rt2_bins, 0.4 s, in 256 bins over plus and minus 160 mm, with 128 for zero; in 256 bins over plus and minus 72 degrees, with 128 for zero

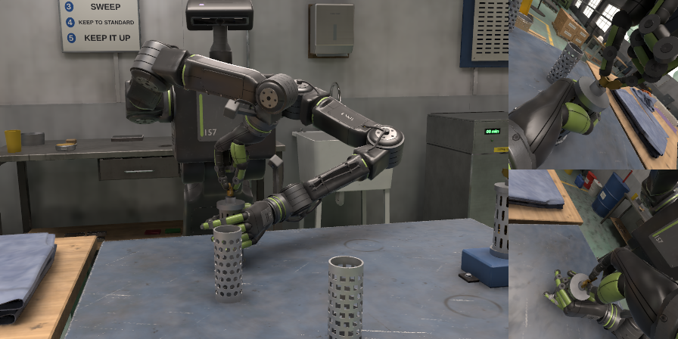R 453 -57 176, -4 -4 -100, -84 -55 6, 0, tips 15 36 123, 16 60 124, 6 44 68, -10 40 60, -21 40 55. L 444 -102 88, -17 -96 -21, -98 18 0, 0, tips 22 -46 117, 25 -77 128, 5 -42 105, -12 -53 116, -28 -104 102. Base. Camera 1477 -245 394, -96 22 -18, 23 97 -1

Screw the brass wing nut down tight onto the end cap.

0 128 128 128 128 128 117 250 128 125 129 127 130 129 128 128 129 128 128 129 128 128 129 128 127 128 128 128 128 255 128 128 128 128 128 128 128 128 128 128 128 128 128 128 128 128 128 128
